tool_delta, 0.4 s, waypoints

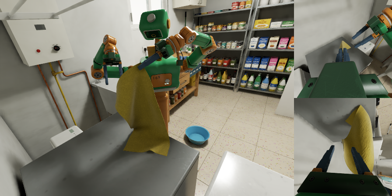R -174 208 600, 10 73 -68, 96 12 27, 57. L -40 139 557, -88 43 -20, -23 -1 97, 2. Camera 510, -4 46 89, 100 9 0

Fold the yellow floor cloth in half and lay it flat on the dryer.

R493509528524513497492 L499498498500500500498
